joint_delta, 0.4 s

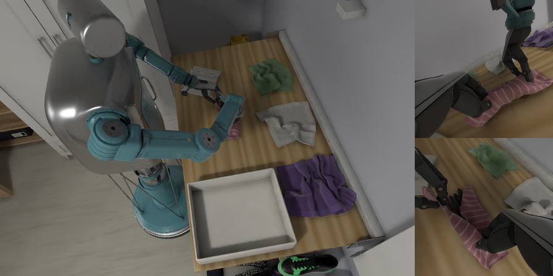R joints 59 1 -83 58 63 -63 43, 426 60 827, -55 7 -83, 80 33 -50, 0, tips 13 39 125, 19 50 125, 5 50 125. L joints 2 46 -42 118 -8 -46 75, 392 183 852, 21 -27 -94, -98 -6 -20, 0, tips 17 -42 122, 21 -56 125, 4 -55 124. Torso joints 391. Base. Camera 305 -713 1915, 1 55 -84, 98 -18 -11

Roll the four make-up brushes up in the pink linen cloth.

R499507499514493503511500t504523491i501485493m500494497 Lt500487495i499510495m500504498 B500500500
